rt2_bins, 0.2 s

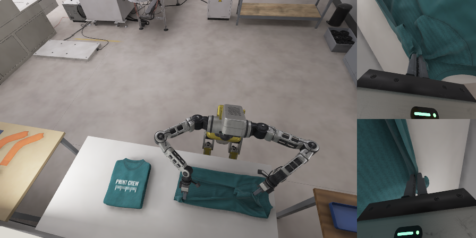R 526 -234 48, 59 0 -81, 81 1 59, 6. L 427 225 117, 35 -43 -83, -53 64 -55, 3. Base. Camera 816 -134 1391, -57 -17 -81, -21 98 -6

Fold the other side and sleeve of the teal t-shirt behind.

0 124 128 123 128 123 128 252 116 128 111 125 126 125 255 128 128 128
